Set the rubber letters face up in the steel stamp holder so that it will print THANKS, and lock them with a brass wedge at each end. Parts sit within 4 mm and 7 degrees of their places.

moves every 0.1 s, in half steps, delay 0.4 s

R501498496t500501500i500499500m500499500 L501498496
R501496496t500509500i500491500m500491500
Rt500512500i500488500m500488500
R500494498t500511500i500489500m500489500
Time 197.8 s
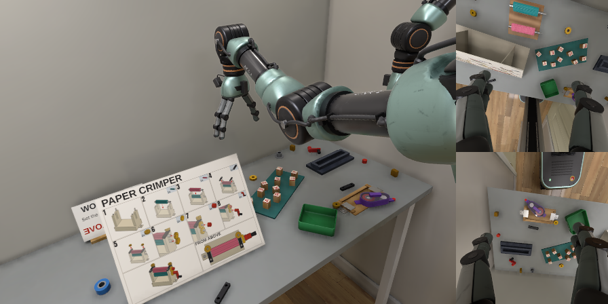C529 R613593450500600500427500432126t500425646i512573647m488573647e669477446 L498583442500600500574500568126t500575645i512426647m488426647e532551374

Rt500508499i500490499m500490499
Rt500507500i500489500m500489500
Rt500506500i500489500m500489500
Rt500506500i500488500m500488500
Rt500507500i500489500m500489500
R501498494t500508500i500489500m500489500
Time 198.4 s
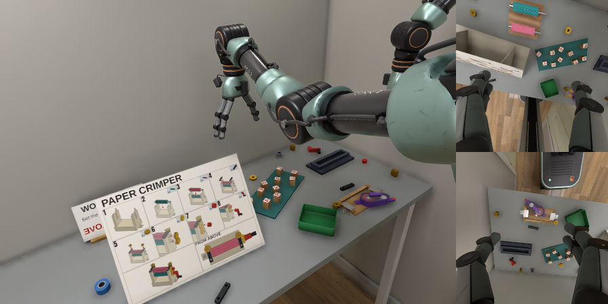C529 R613592450500600500426500432099t500440646i512556647m488556647e669477445 L498583442500600500574500568126t500575645i512426647m488426647e532551374

R504496493t500508500i500488500m500488500
Rt500508500i500488500m500488500
Rt500509500i500488500m500488500
Rt500509500i500488500m500488500
Rt500510500i500489500m500489500
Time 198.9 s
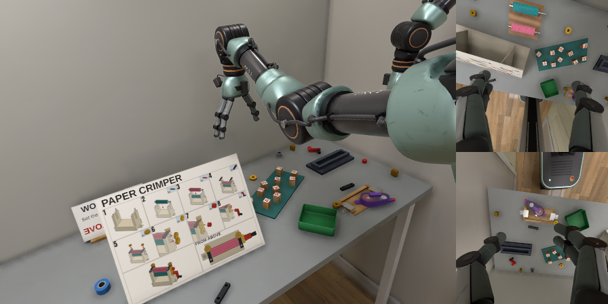C529 R613592449500600500427500432072t500451646i512540647m488540647e670477445 L498583442500600500574500568126t500575645i512426647m488426647e532551374

Rt500512500i500494500m500494500
Rt500512500i500496500m500496500
R501490496t500513500e492488500 L499490496e498490500
R501476496t500505498i500494498m500494498e492476500 L499476496e498476500
R501460496t500503500i500499500m500499500e496462499 L501460496e498460501
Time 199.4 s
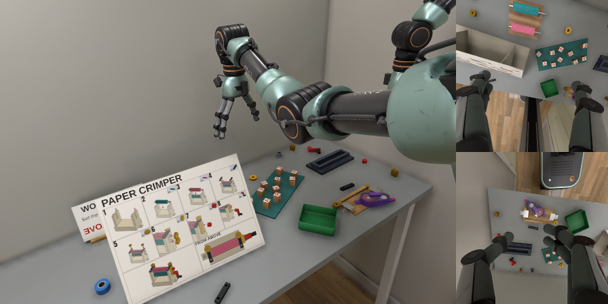C529 R613592449500600500426500432043t500464646i512524647m488524647e670478445 L498583442500600500574500568126t500575645i512426647m488426647e532551374

R501450496t500502500e500456498 L501448494e498452501
R501444496e503454497 L501444496e496448501
R501452496e499456498 L501452496e496452501
R503458497e496458501 L501460496e498456501
R502458499e493456503 L501458496e498456500
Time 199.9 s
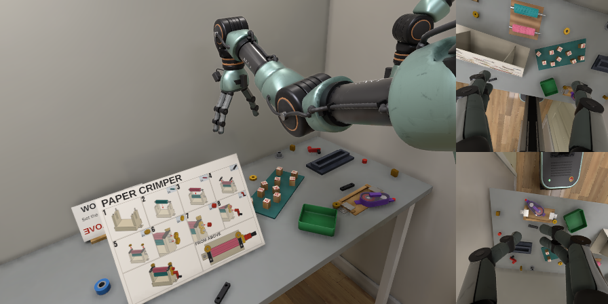C529 R613585449500600500426500432029t500475645i512521646m488521646e671471445 L497576442500600500574500568126t500575645i512426647m488426647e532544375

R502458499e493456503 L501458496e498456500
R502458499e491454502 L503456497e498454500
R503458497e491454502 L501458496e498454500
R503466497e485456505 L503466497e498458500
R503480497e484470507 L501482496e499472498
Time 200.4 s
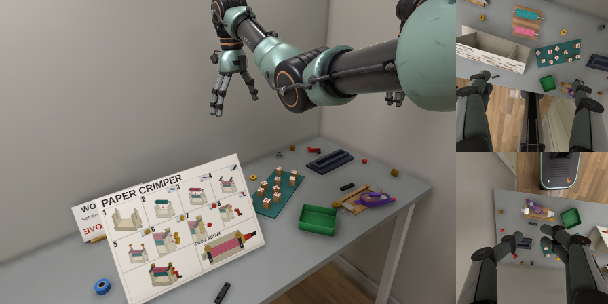C529 R613573449500600500427500432028t500477646i512521647m488521647e671460444 L497564442500600500574500568126t500575645i512426647m488426647e531533375

hold
hold
hold
hold
hold
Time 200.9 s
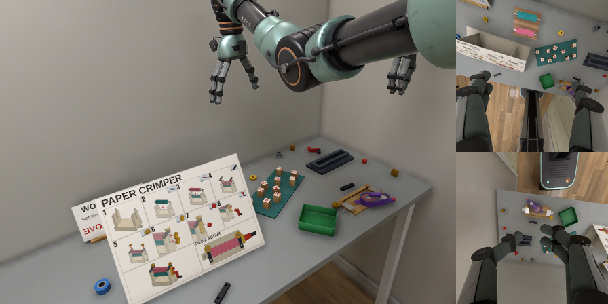C529 R613567449500600499427500432028t500477646i512521647m488521647e670452445 L498558442500600500574500568126t500575645i512426647m488426647e532526374

B504500505
B512499517
B523498534
B533498549
B541498560
B548498569
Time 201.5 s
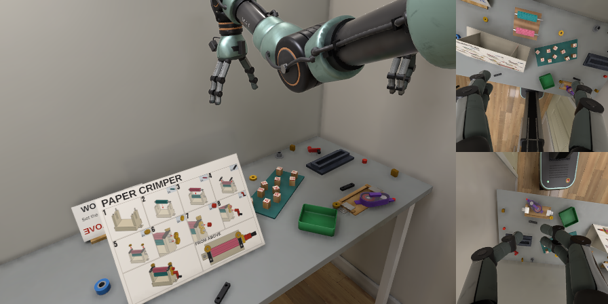C529 R612567450500600500427500432028t500477646i512521647m488521647e667452448 L497557441500600500573500568126t500575645i512426647m488426647e530526374

B551498574
B550498572
B548498570
R506494490 B541498560
B533498550
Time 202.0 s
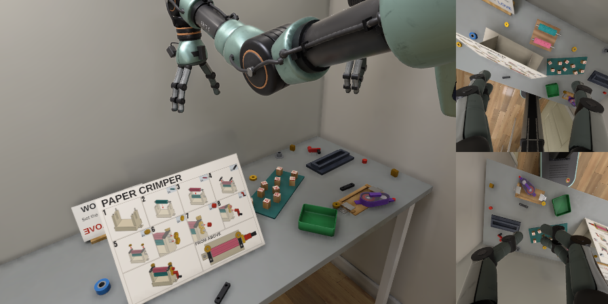C529 R575567463500600499442500418028t500477646i512521647m488521647e625451472 L463558431500600500558500581126t500575645i512426647m488426647e508525371

L509494494 B523499535
B513499520
hold
hold
hold
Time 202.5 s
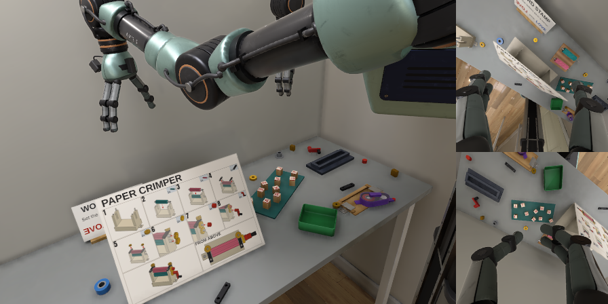C529 R531567466501600500462500408028t500477646i512521647m488521647e584452487 L429558411501600500539500592126t500575645i512426647m488426647e489526364

hold
hold
hold
hold
hold
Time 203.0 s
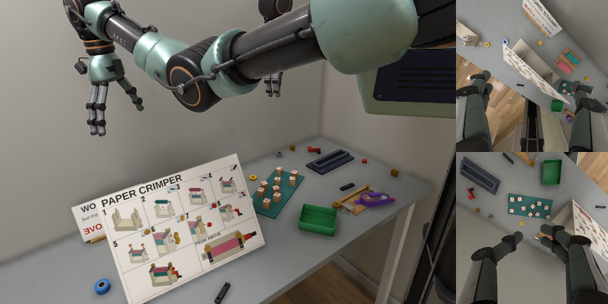C529 R529566466500600500464499407028t500477646i512521647m488521647e581452488 L428557409500600500537500593126t500575645i512426647m488426647e488526363

hold
hold
hold
R501498498
R497500500500502500500
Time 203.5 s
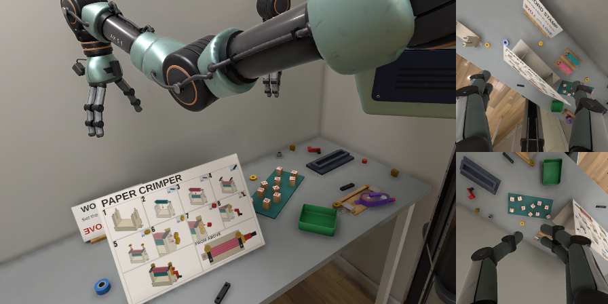C529 R527567466500600500464500407028t500477646i512521647m488521647e581452488 L427558409500600500537500593126t500575645i512426647m488426647e487526363

R496502502499506502500
R495502503497510503500
R495504506496514505500
R492506509495516506500
R491508511494520508500
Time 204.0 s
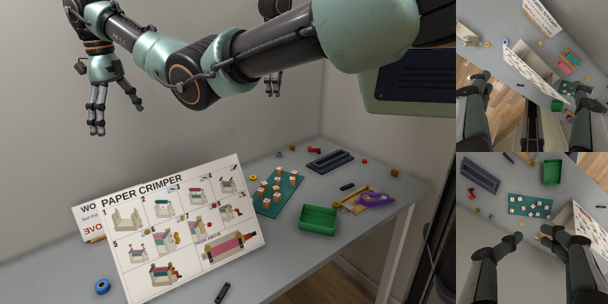C529 R527567467500600499463499407028t500477646i512521647m488521647e581453488 L427558409500600500537500593126t500575645i512426647m488426647e487526363

R489510514494524508500 L501498496
R486512517494526508500
R488516518491528508500
R488518521491534508500
R492522522491536508500
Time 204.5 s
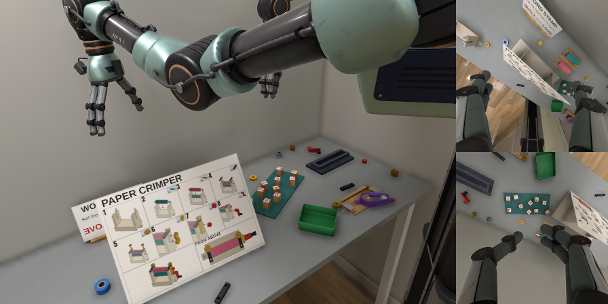C529 R525569469495600495449493414028t500477646i512521647m488521647e587461493 L427558409500600500537500593126t500575645i512426647m488426647e487526363

R495526525489538507500
R498532524486540507500
R501536524486542504500
R502540523485544503500
R506544521483546502500e537580496
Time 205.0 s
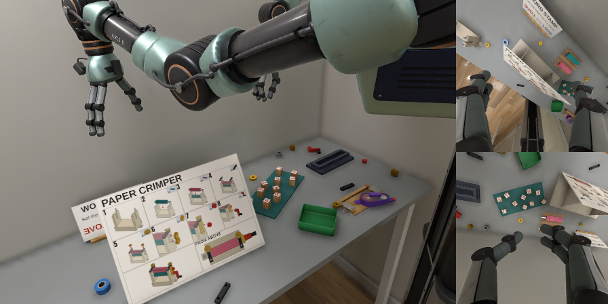C529 R521575475486598489428482433028t500477646i512521647m488521647e597478498 L427558409500600500537500593126t500575645i512426647m488426647e487526363

R510550516483546502500e547600490
R515556513483546499500
R520558511481546498500
R520560504481544498500
R521562499483542496500
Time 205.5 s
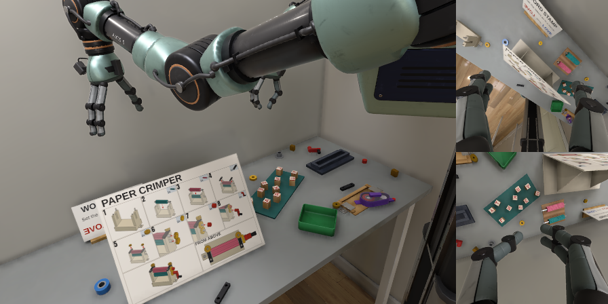C529 R520586482477596483409472470028t500477646i512521647m488521647e608500498 L427558409500600500537500593126t500575645i512426647m488426647e487526363

R519566492483538496500
R516564490485532496500
R513562485487530497500
R511558480490524500500
R509556476493520499500
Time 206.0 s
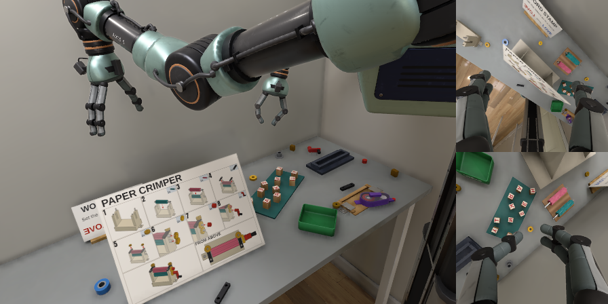C529 R524602484471593477404473512028t500477646i512521647m488521647e616523491 L427558409500600500537500593126t500575645i512426647m488426647e487526363

R506554474493516499500
R504550473493514499500
R502544473494510501500
R500540472494510501500
R498534470496508499500
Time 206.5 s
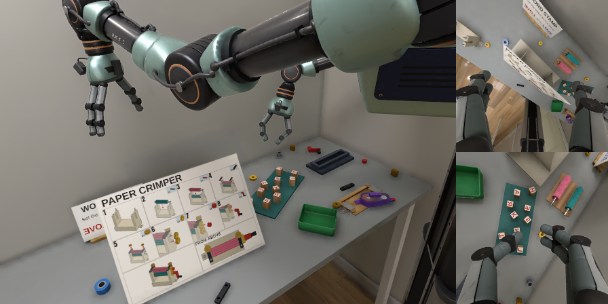C529 R526619479467591474409478536028t500477646i512521647m488521647e620543477 L427558409500600500537500593126t500575645i512426647m488426647e487525363

R499530473496506499500
R499526476497504500500
R499520479497504500500
R500514482
R500508487498502499500
